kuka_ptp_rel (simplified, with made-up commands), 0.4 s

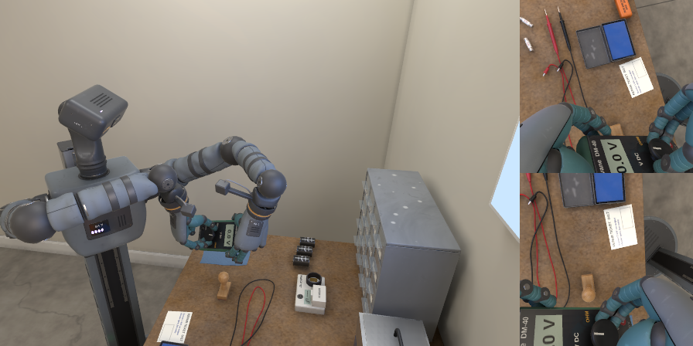R joints 115 -1 -86 85 -61 76 -2, 336 201 240, -4 83 -55, -6 -55 -83, 23, tips 16 29 124, 24 67 125, 6 67 125, -10 42 56, -22 41 51. L joints -53 143 54 63 137 -109 -4, 391 239 249, -79 13 -59, -49 45 75, 75, tips 15 0 125, 23 -91 125, 5 -91 125, -10 -43 56, -22 -42 51. Torso joints 670. Camera 1025 -136 796, -72 52 -45, 58 81 0

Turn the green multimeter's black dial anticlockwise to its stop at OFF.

R: PTP_REL {A1 4.37, A2 2.85, A3 -2.19, A4 13.88, A5 -16.20, A6 -7.56, A7 -7.17}
R: GRIP(8.5)
L: GRIP(60.7)
